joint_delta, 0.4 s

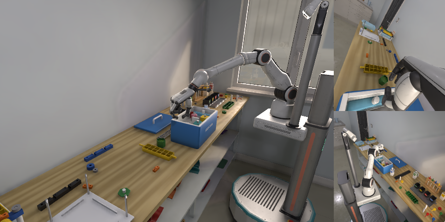R joints -57 40 71 8 33 -32, 451 703 178, 3 8 -100, 36 93 8, 10, tips 25 44 155, 25 89 157, 9 62 105, -14 58 94, -30 55 84. Torso joints 568. Base. Camera -287 1617 666, 64 -69 -35, -73 -68 2

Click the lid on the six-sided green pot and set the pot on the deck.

R500500500499501501501t500500500i500499500m500500500r500500499l500500500 B477620502
